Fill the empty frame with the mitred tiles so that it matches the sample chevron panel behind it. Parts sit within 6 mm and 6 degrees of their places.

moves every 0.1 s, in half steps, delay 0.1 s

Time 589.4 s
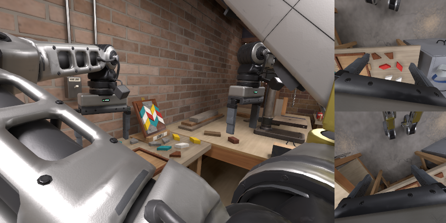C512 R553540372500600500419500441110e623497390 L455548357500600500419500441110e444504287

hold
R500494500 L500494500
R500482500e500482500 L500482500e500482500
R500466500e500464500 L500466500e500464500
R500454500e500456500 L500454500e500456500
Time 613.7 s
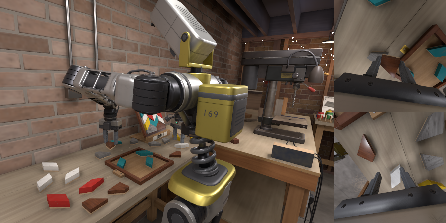C512 R518598495499600499438500578051e582518517 L426593464500600500599500487049e421508399

R519504527500512500500 L577504533500422500500e536490549
R508502512500506500500 L579508531500424500500e540492550
L577510531500426500500
L567514527500434500500
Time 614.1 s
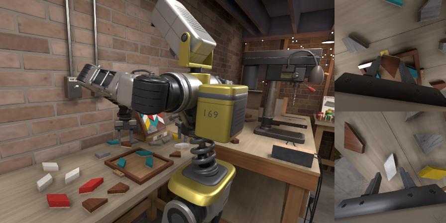C512 R523599502500600500448500585051e589517513 L446595472500600500586500550049e431507412

L553520520500446500500
L537516513502464500500
L520510509502478500500
L508504506500490500500
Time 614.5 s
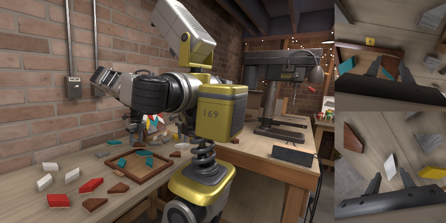C512 R523599502500600500448500585051e589517513 L456598476500600500563500577049e436508417

hold
hold
hold
R500504500 L500504498
R498510500 L500510496
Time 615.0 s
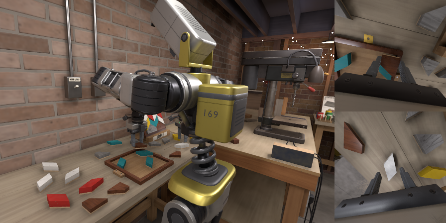C512 R523599501500600500448500585051e589517513 L457599476500600500561500579049e436508417

R498514500 L500512498500498500500
R498516500500502500500 L500510498
R500518500 L500512496
R500518500 L502514492
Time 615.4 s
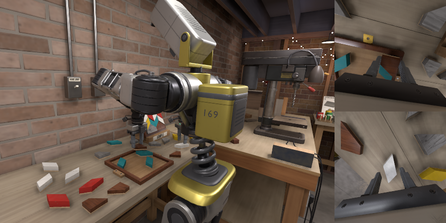C512 R522602502500600500448500586051e587518514 L457601476500600500561500579049e436510417

R500516500 L502514494
R500512500 L500512498
R500510500 L500512502
R500508500 L500514502
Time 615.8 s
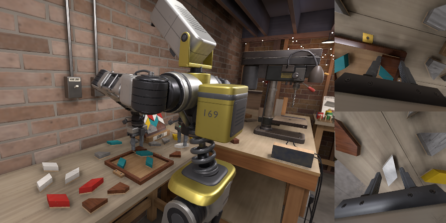C512 R522606502500600500448500586051e586519515 L457604475500600500561500580049e436512417

L500512502e496520498
R500502500500500500478 L500506502500500500510e494520492
L500502500500500500504
hold
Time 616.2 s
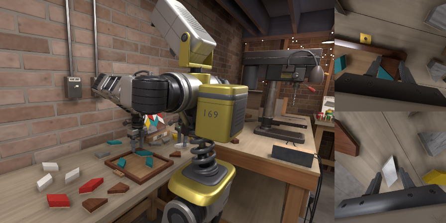C512 R522606502500600500448500586033e585519515 L457606475500600500561500579055e435515417

hold
R500498500500500500495 L500498500
R500486500 L500490500
R500470500 L498480500
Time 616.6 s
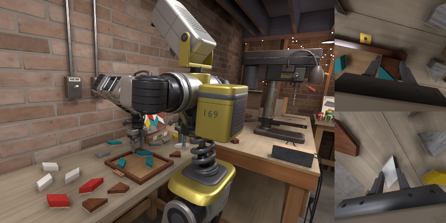C512 R522605502500600500448500586033e586519515 L457606475500600500561500579053e435514417

R498456498 L496472498
R494450494 L494468492500504500500
R479458483500502500500 L477472475500510500500
R461472470500506500500 L458480456500516498500
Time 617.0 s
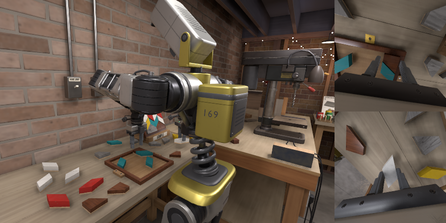C512 R520596500500600500449500586033e587517514 L455599472500600500564500577053e432510413

R442482454500508498500e421496535 L437488436500522498500
R432488447500508498500e397496536 L425492423500528500500
R428492443500508500500e389500528 L419492417500530500500
R426494441500510502500 L419492415498530500500
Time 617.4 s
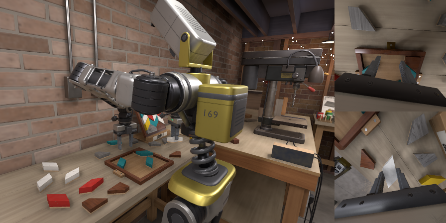C512 R506593489501600500454500589033e567517521 L439597457500600500578500563053e420505397

R426494443500510502500 L421494417498530500500
R428496443498510500500 L421498417500530500500
R428498443500510500500 L421498417500530500500
R428500441500508502500 L421500417498530500500e478510407
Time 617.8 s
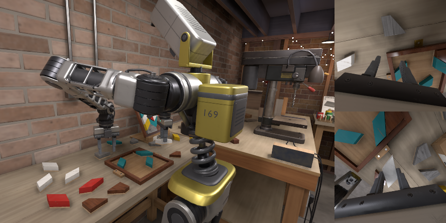C512 R490592476501600500461500592033e542519522 L421596438500600500590500544053e412503377

R428500443500508502500 L419502415498530500500e484518407
R426502443500510500500e405506470 L419504417500530500500e492520406
R428504443500510500500e408508462 L421504417500530500500e498526412
R428506443500508502500e416510457 L421506417500530500500e503520424
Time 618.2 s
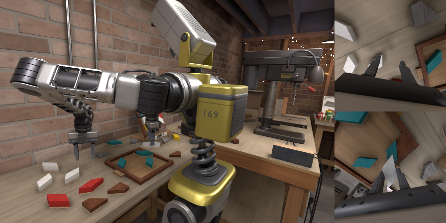C512 R476592465501600500467500594033e525521517 L406596422501600500597499525053e410506361

R428506443498508502500 L421508417500530500500
R430508443498510500500 L421508419500530502500
R438516450500508500500 L431508429500526502500
R450520462500506502500 L446506444500522500500
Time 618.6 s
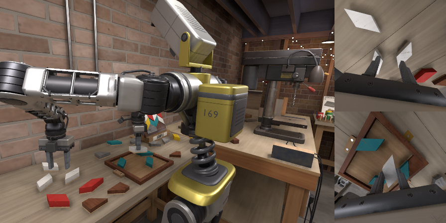C512 R460594452501600500474501596033e508523507 L389598404500600500600500503053e412510345

R467516475500504502500 L465504463498514500500
R479508487500502502500 L479502479498508500500
R492504494 L490500490
hold
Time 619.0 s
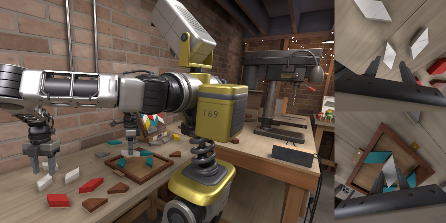C512 R453597447500600500476500597033e500526500 L381599396501600500600499493053e413512340

hold
R500506500 L500508502500500502500
R498514500 L500518502
R498524502500502500500 L500522500
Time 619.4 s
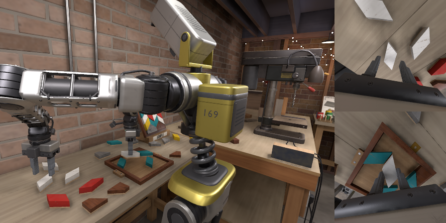C512 R453598447500600500476500597033e500527500 L381600397500600500600500493053e413512340

R500532502 L498522500
R498528500 L500520500
R496520498 L500518500
R496510498 L500512500
